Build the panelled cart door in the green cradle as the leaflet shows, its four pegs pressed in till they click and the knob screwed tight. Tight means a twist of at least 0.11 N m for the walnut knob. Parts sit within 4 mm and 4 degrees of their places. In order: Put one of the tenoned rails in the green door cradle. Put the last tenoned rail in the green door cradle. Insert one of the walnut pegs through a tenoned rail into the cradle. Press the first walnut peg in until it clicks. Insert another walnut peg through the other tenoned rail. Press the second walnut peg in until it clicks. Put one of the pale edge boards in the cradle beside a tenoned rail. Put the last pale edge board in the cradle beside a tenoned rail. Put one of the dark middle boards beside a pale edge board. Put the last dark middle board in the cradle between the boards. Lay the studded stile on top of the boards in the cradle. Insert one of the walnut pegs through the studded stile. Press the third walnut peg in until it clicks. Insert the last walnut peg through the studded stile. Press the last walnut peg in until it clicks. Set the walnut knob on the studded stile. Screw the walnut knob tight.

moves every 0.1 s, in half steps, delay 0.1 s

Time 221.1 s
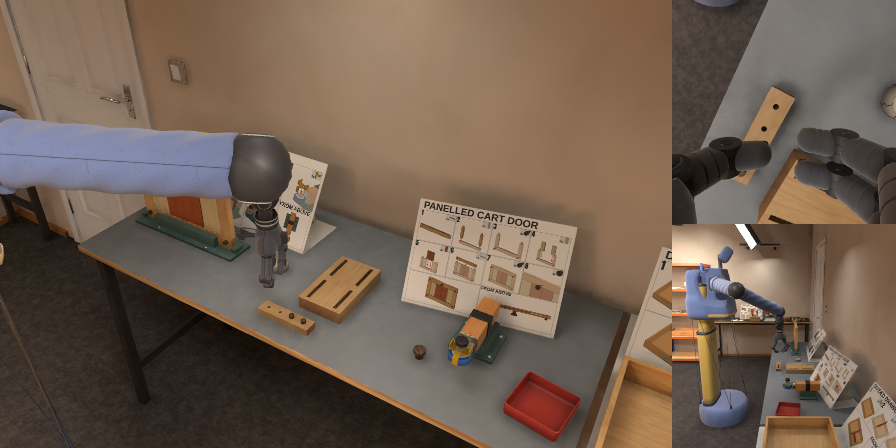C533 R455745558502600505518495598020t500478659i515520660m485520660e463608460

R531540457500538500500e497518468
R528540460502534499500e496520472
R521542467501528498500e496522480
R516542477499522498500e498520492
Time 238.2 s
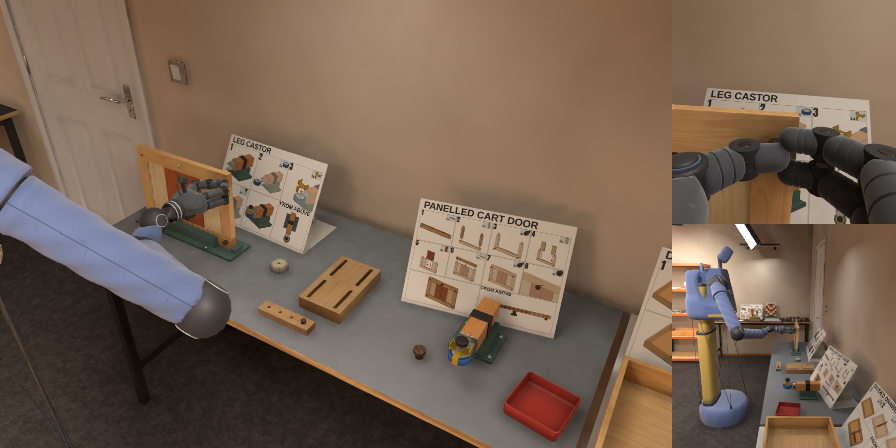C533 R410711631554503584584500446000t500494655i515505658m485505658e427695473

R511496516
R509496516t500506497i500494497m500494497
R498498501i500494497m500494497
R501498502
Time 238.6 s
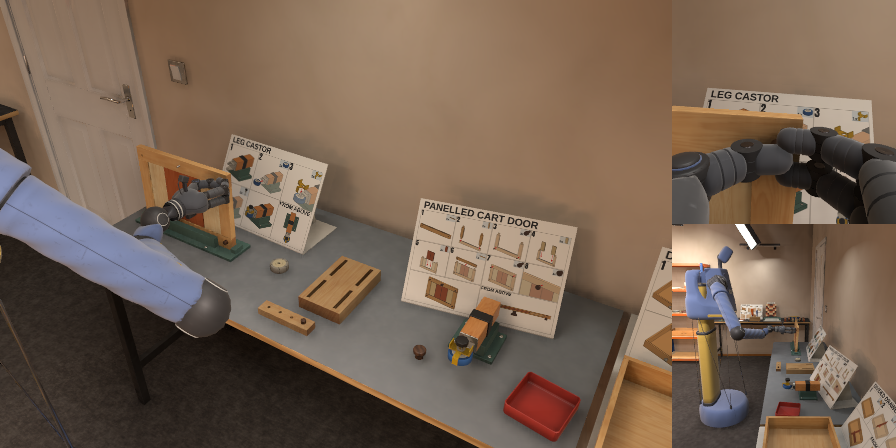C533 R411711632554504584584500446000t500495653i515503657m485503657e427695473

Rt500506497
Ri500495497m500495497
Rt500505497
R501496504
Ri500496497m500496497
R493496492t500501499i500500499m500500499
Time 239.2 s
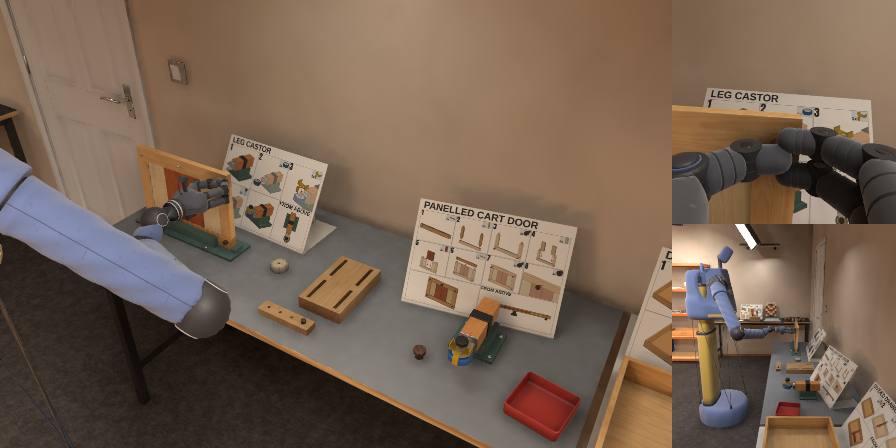C533 R411711632554504584584500446000t500495653i515503657m485503657e427696473

R484496473t500491502i500510502m500510502
R473496458t500481505i500517503m500517503e498504473
R464496448t500480505i500517503m500517503e495506470
R454496436t500488503i500513502m500513502e489510464
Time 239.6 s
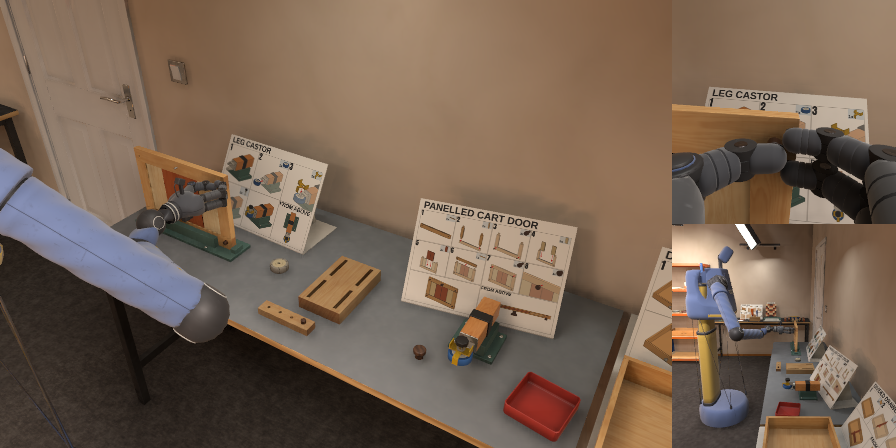C533 R408711627554504584584500446002t500487655i515511658m485511658e426697470

R448498428t500496501i500506501m500506501e483516457
R459498445t500501500i500502500e486514467
R480498475i500499500m500499500e495506485
hold
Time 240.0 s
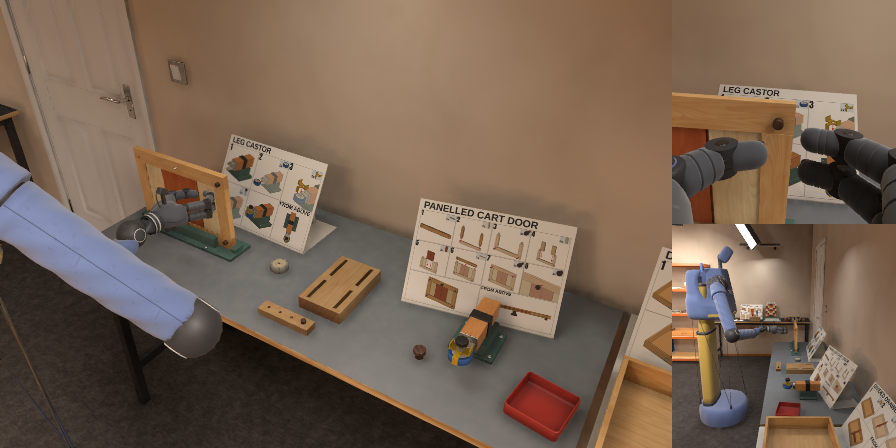C533 R399711613554504584584499446025t500475658i515523660m485523660e423700462

hold
Rt500501500i500499500m500499500
B500502499
Rm500499500 B501510494
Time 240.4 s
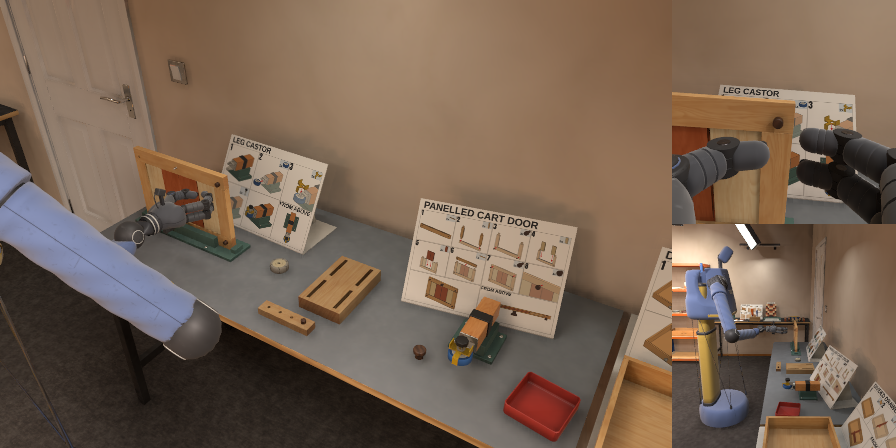C533 R399711614554504584584499446023t500476658i515522660m485522660e423700462

Rt500501500i500499500m500499500 B502523486
B504535478
R489496505 B506545472
B507554467
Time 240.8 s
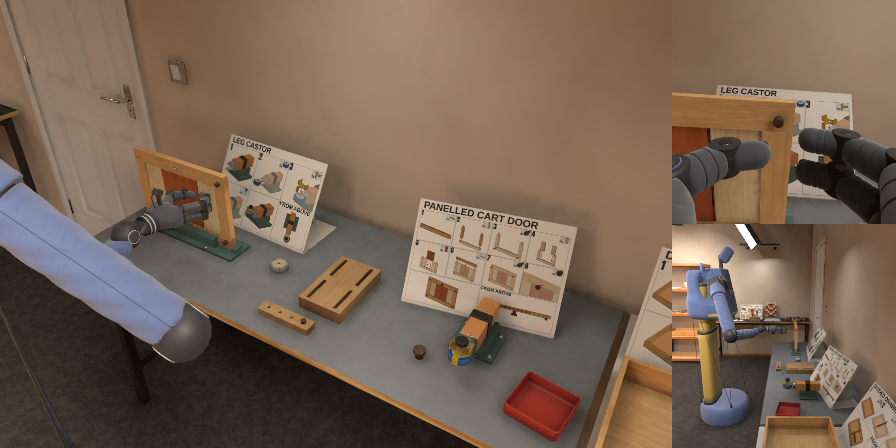C533 R397711614557503582582500443021t500477658i515521660m485521660e415700462

B508560464
B509564461
B509564461
B508563462
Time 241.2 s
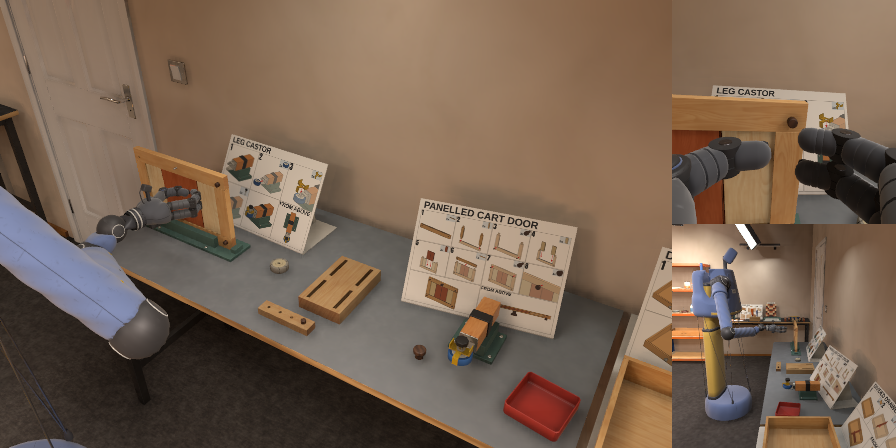C533 R391711617566503575575499434021t500477658i515521660m485521660e394700464

B507557465
B506550470
B505540476
B503528483
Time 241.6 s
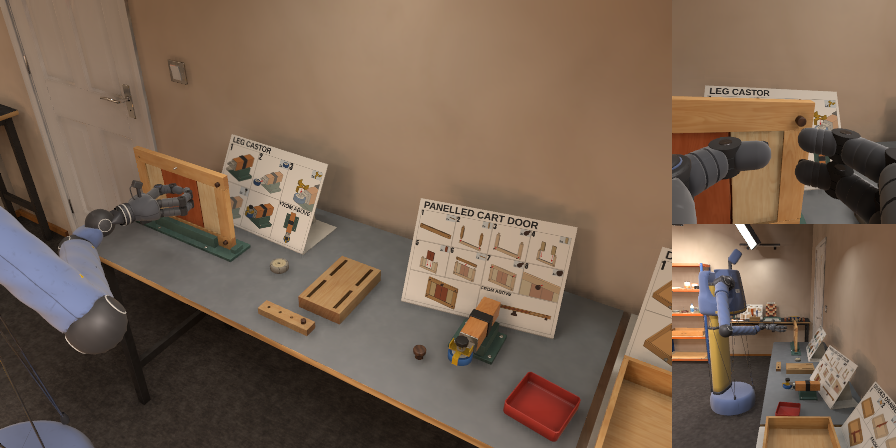C533 R386711619573504568568499427021t500477658i515521660m485521660e373700466

B502516490
hold
hold
hold
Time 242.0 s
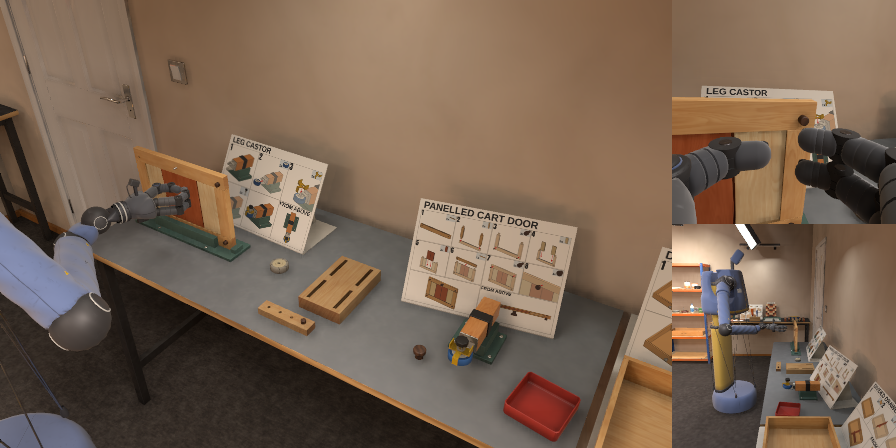C533 R385711620576503565565499424021t500477658i515521660m485521660e366700468

hold
hold
R520508482487490498500e514462435
R546520457474480497500e524424376
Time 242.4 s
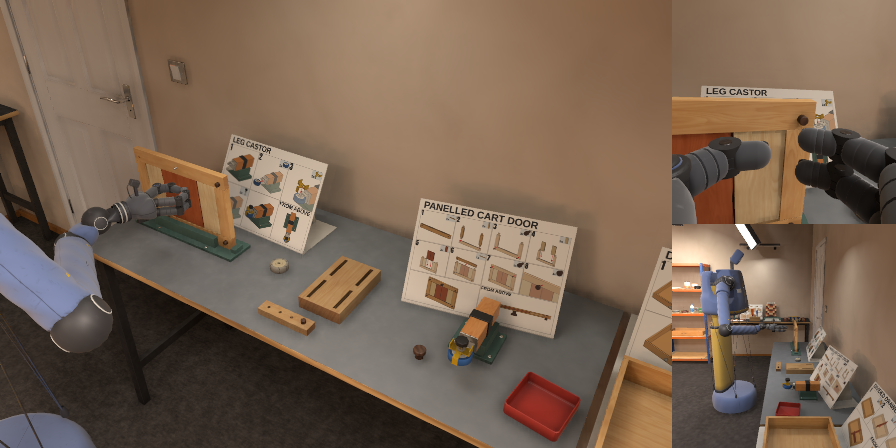C533 R385711620576503565565500424021t500477658i515521660m485521660e366700468

R558526441470474498500e526398355
R555528440468472497500e524388362
R560528441466470498500e520382371
R562530440462468499500e518376384
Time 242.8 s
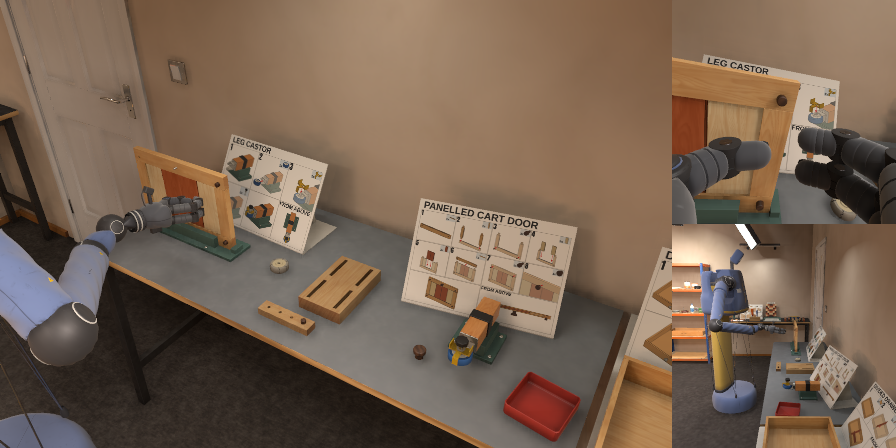C533 R396716611565516574576484437021t500478658i515521660m485521660e369684444

R567530437460466497500e530360404
R572532433458464498500
R579536427456462498500
R585538421451458498500
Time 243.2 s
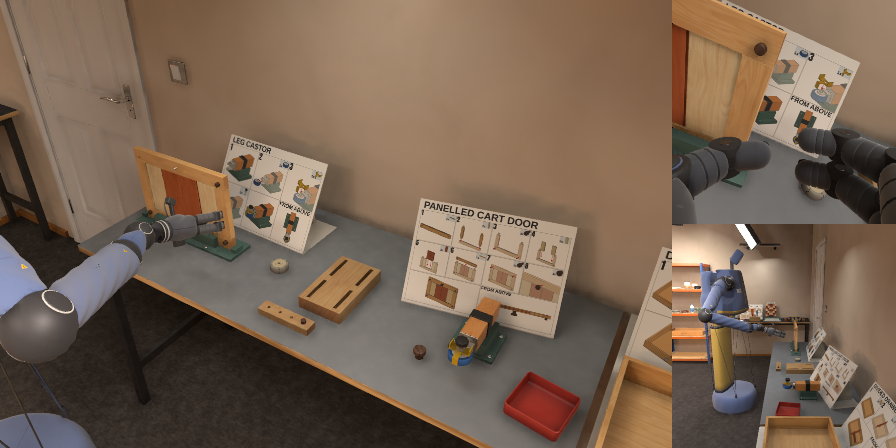C533 R409724598549535580586467462020t500478658i515521660m485521660e375659425

R588540418447458497500
R590538417446458499500
R590538417448458499500
R591536419448460499500e536470537
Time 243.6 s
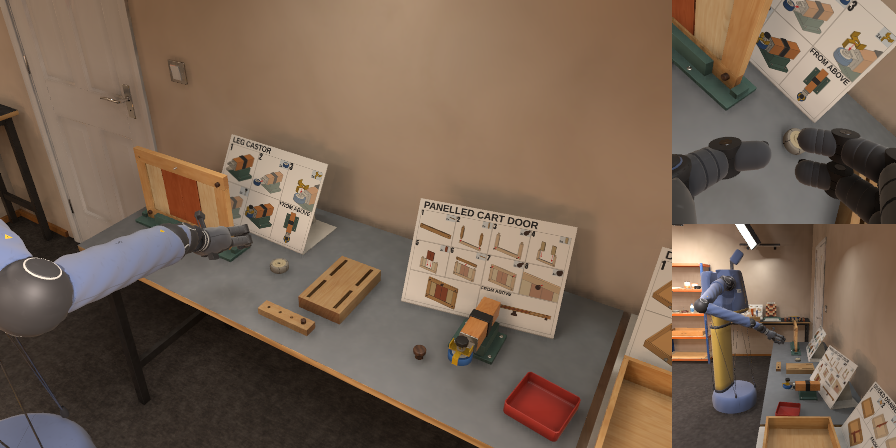C533 R427734582528561574591458501020t500478658i515521660m485521660e380640420

R588538422447460497500
R590538423444460495500
R586540425445460497500
R588538424445460497500
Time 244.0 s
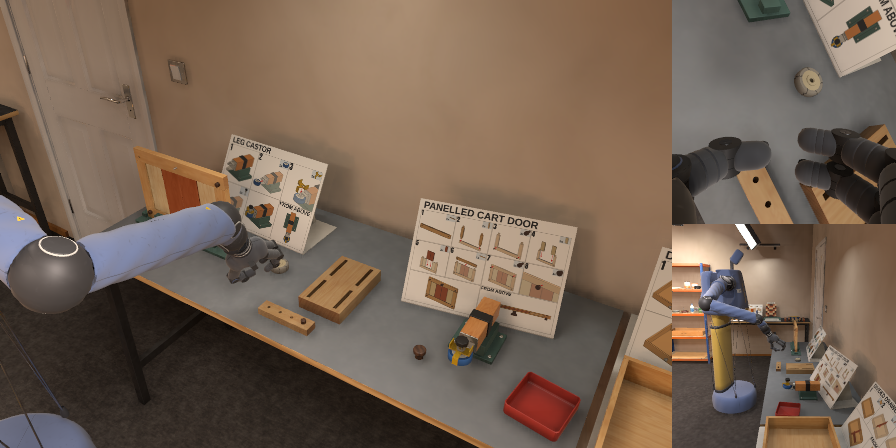C533 R449745563510586549581464546020t500478658i515521660m485521660e389637433

R586538425446460495500
R586538425446460495500e552502620
R573544435453466495500e547500617
R553552453463474496500e534504602
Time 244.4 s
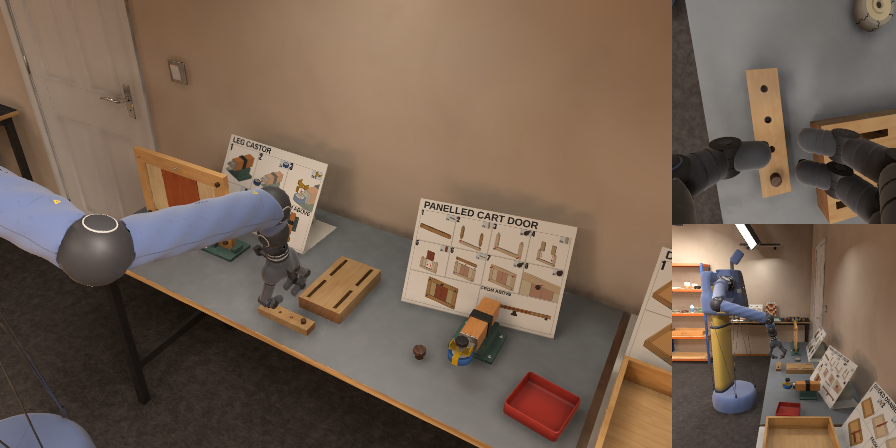C533 R465754548503598522564482574020t500478658i515521660m485521660e397638449

R529542471476484497500
R511516486
hold
hold
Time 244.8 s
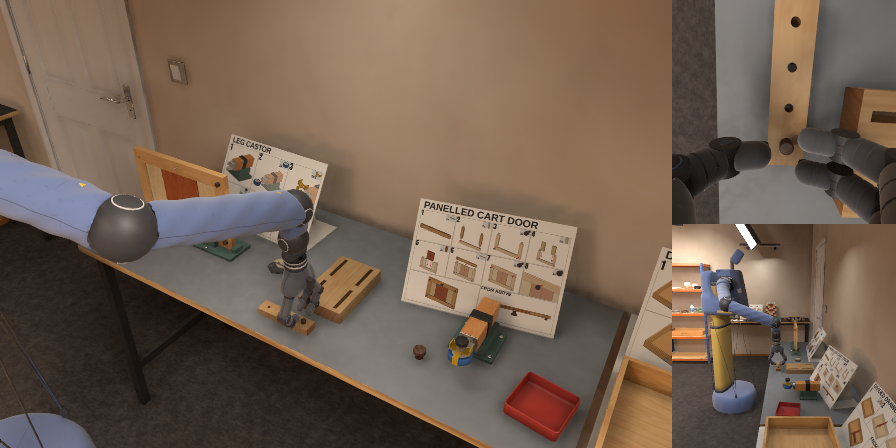C533 R473763541502600505554494584020t500478658i515521660m485521660e401638462

R496496501498500499500
R498500501
R502504499
R503506497
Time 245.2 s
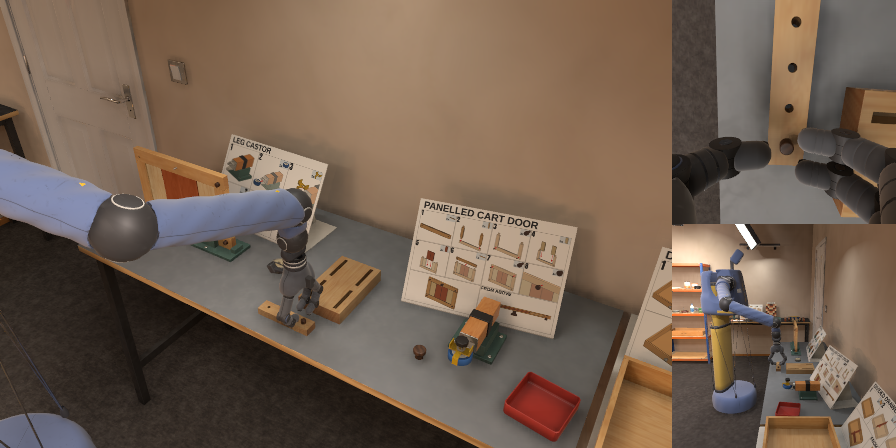C533 R473763541503600504554495584020t500478658i515521660m485521660e401638463

R503504497
R503504497
R501506498
R499506498
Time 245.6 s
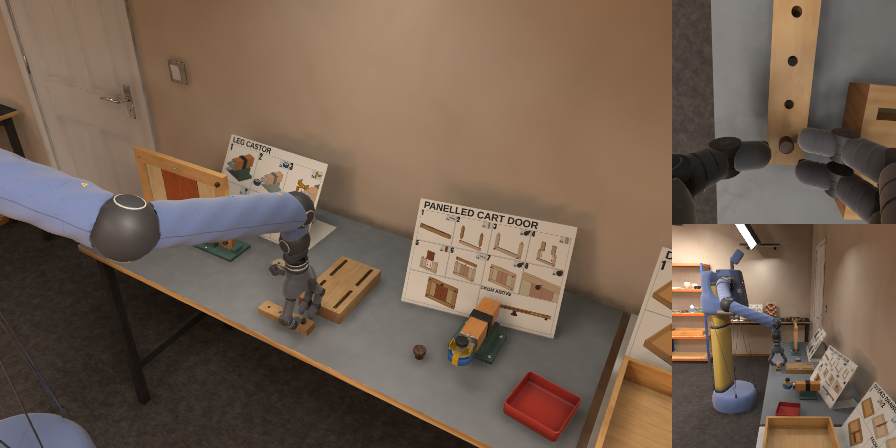C533 R474765540503600504554495584020t500478658i515521660m485521660e401639464

R498506501
R496506501
R496506501
R498504499
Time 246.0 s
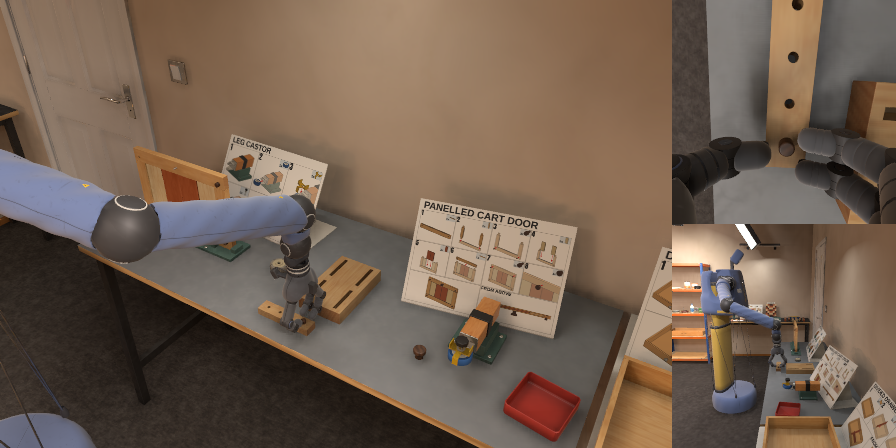C533 R475767540503600504554495584020t500478658i515521660m485521660e401640465

R496504499
R496504499
R496504501
R498496501t500500501
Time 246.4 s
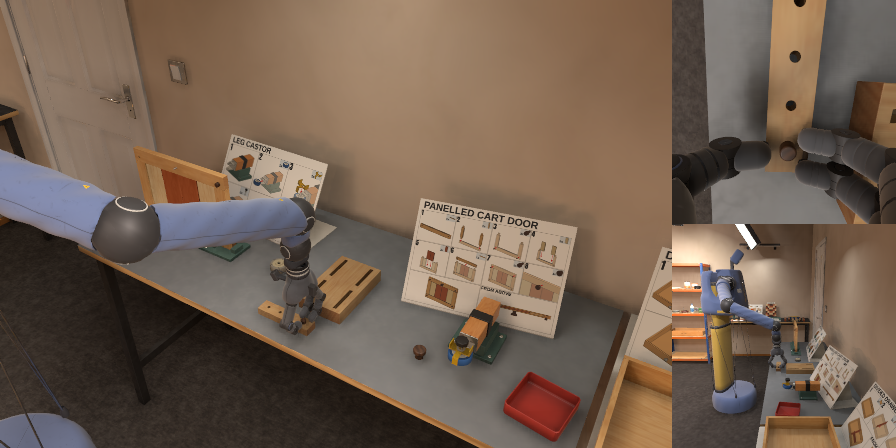C533 R474768540503600504554495584020t500478658i515521660m485521660e401641465

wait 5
Rt500500501
R496498501t500504500i500495500m500495500
R494498502500502500500
R494500500t500504500m500495500
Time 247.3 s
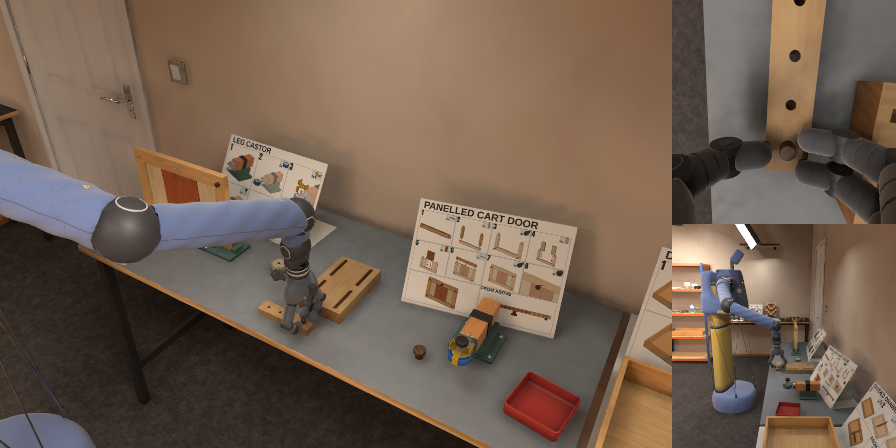C533 R474768540503600504554495584019t500479658i515520660m485520660e401641465

Rt500503500i500495500m500495500
Rt500503501i500495500m500495500
R499498502i500495500m500495500
Rt500503500i500495500m500495500
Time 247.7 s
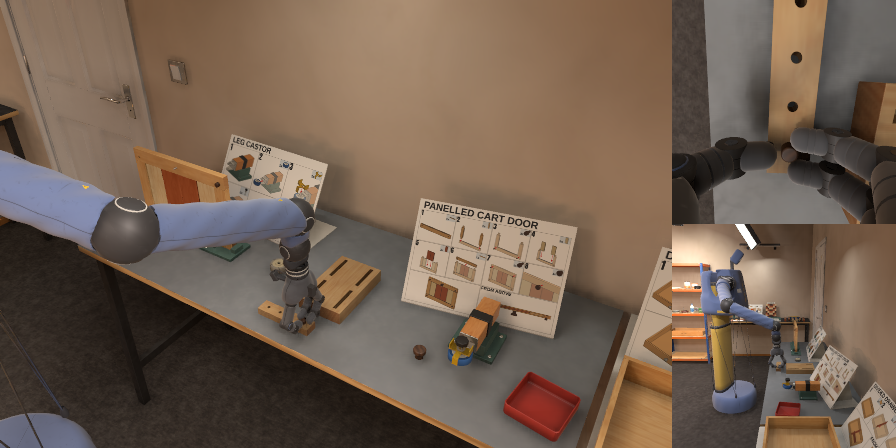C533 R474768540503600504555495583007t500483658i515513660m485513660e401641465

Rt500504500i500495500m500495500
Rt500504500i500495500m500495500
Rt500500499i500500499m500500499
Rt500501499i500499498m500499498
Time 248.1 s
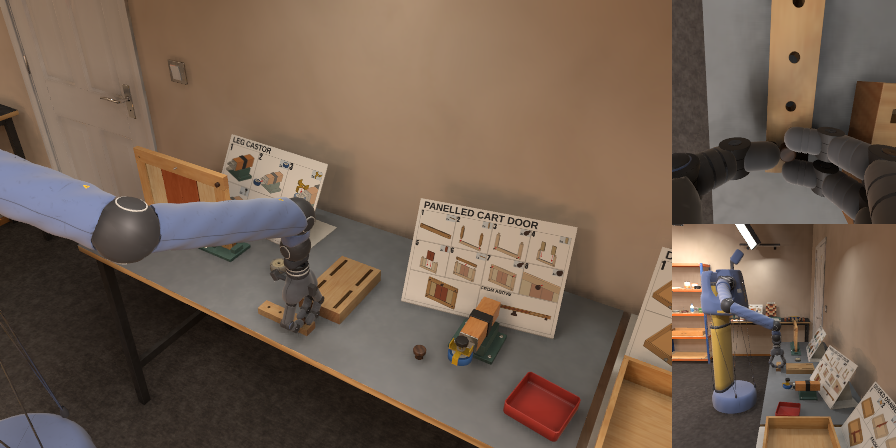C533 R474768540503600504555495583001t500485658i515509660m485509660e401641465

hold
Rt500503500i500498499m500497499
R496492499i500498500
R496486499501500498500
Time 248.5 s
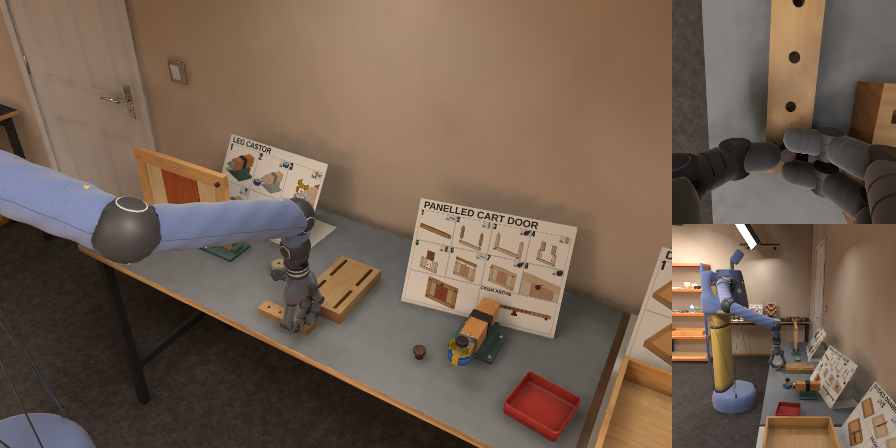C533 R474769540503600504555495583001t500486657i515509659m485509659e401641465

R498480499
R498476499
R498470501
R498466501
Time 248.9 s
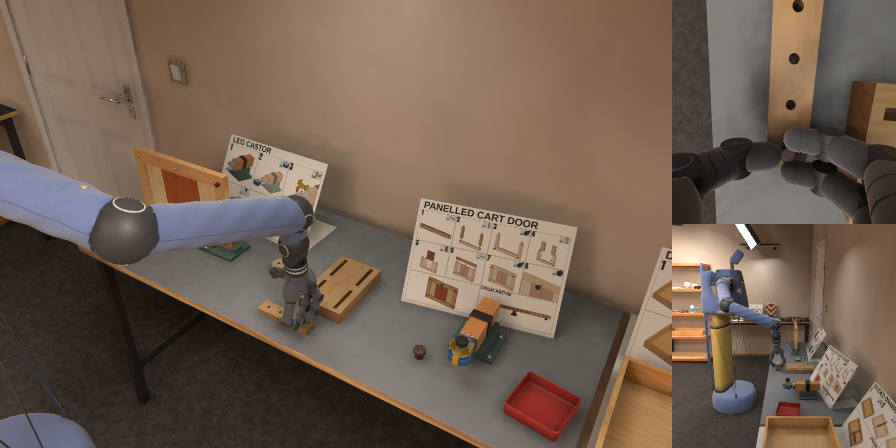C533 R474766540504600505555494584000t500486658i515509660m485508659e401640463

R498472501
hold
hold
R490494507502500501500
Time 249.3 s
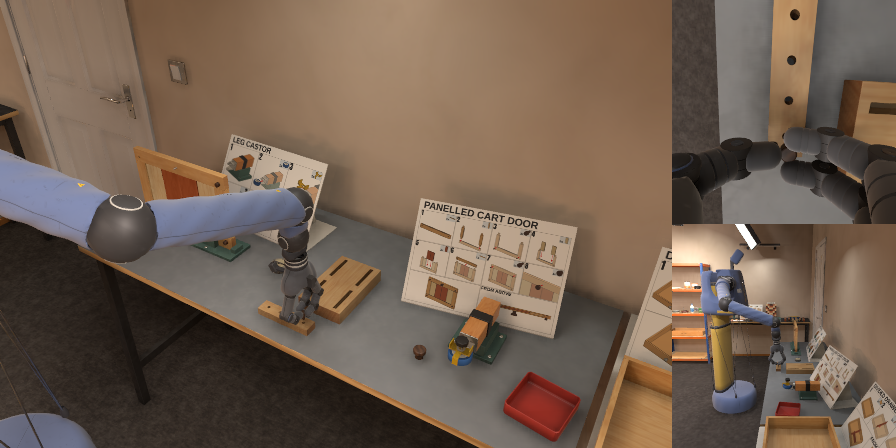C533 R474761540504600505555494583000t500486658i515509660m485508659e401638462

R454482534514508504500
R417470564525518507500
R395464577531524507500e478504438
R391462582534524509500
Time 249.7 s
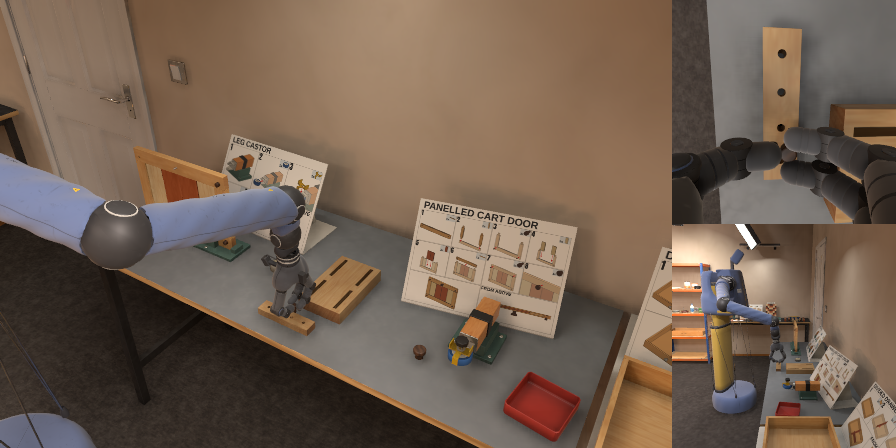C533 R466758547502599513560488579000t500486658i515509660m485508659e399638456

R393462584534524509500
R393464584534524509500
R393466584534522509500
R395464583536522510500e474508454
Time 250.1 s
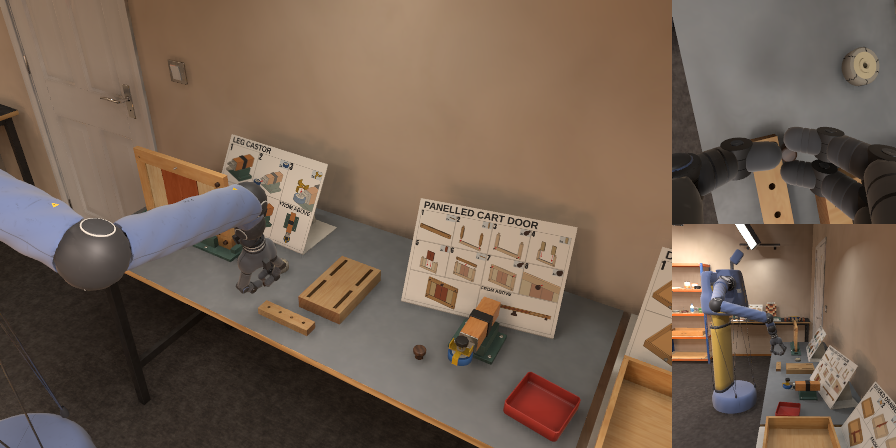C533 R443751566501594535574475563000t500486658i515509660m485508659e394640443

R393464584536524510500e476508459
R393464582536524508500
R389466585536522508500
R389466585536522508500
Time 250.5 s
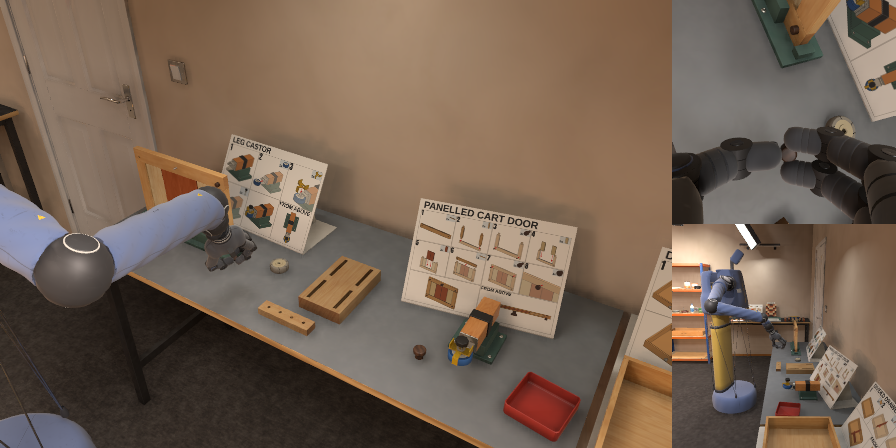C533 R422744584504583556584467542000t500486658i515509660m485508659e389642435

R393466584536524508500e478538488
R391466584536524508500e480544495
R390464587536524508500e476558505
R389466585536524508500e473574514
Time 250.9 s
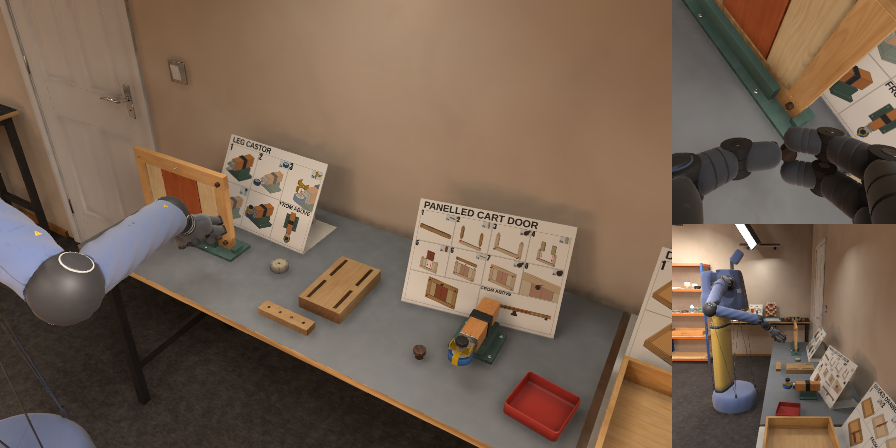C533 R396736604512566575592465516000t500486658i515509660m485508659e384653435

R389466585536524508500e467588524
R391466584535524506500e460604535
R393466584535524506500e448616544
R395468583533524507500e435632557
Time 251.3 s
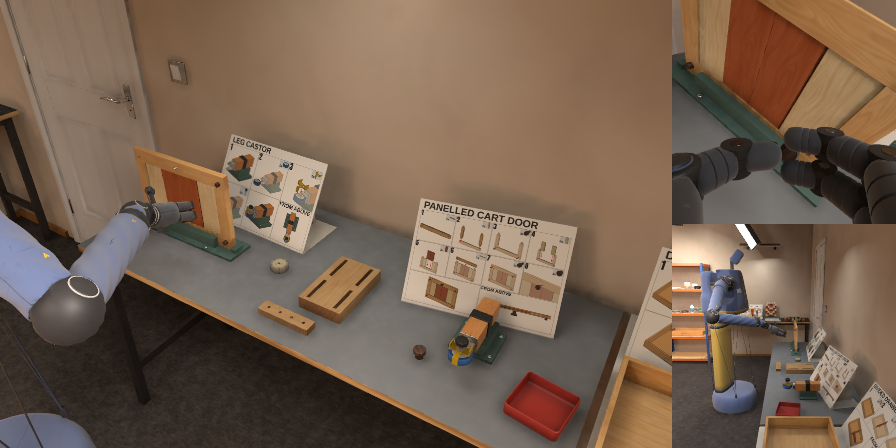C533 R377729620520550584595469495000t500486658i515509660m485508659e379668440

R402470577531522506500e427632565
R407472573530522504500e428622575
R412472570528522504500e417620581
R419476564526520505500e405618580
